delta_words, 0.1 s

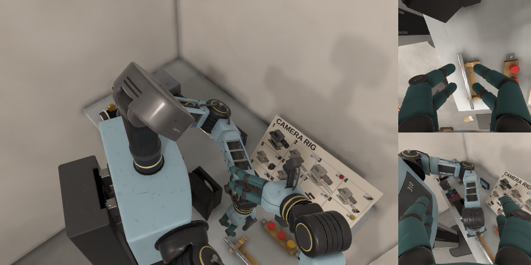R 141 619 364, -27 54 80, 96 22 18, 112, tips 19 -66 131, 19 66 131, -19 66 131, -19 -66 131. L 122 975 391, -6 100 -4, 88 7 47, 28, tips 19 22 131, 19 -23 131, -19 -22 131, -19 22 131. Base. Camera 1113, 0 78 62, 100 0 0

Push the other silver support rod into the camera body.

R right 0 tipaway 0 L right 4 down 44 near 32 tipaway 1 ccw 12t500500500i500500500m500500500r500501500 B500500500
